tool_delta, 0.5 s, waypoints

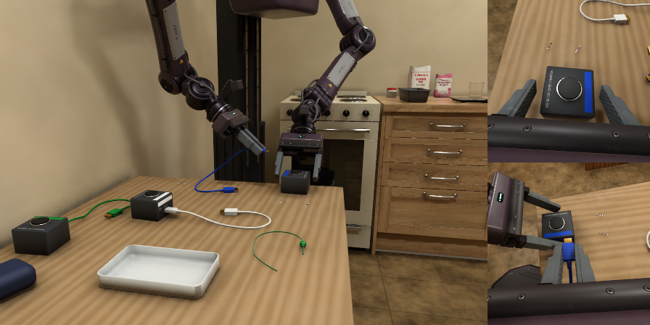R 35 199 950, 72 65 -25, -33 0 -94, 15. L 131 265 945, -22 64 -73, -96 -1 28, 86. Base. Camera 306, 0 24 97, 100 1 0

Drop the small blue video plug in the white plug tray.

R581548427487500511485 L509500461500499500507 B500500500
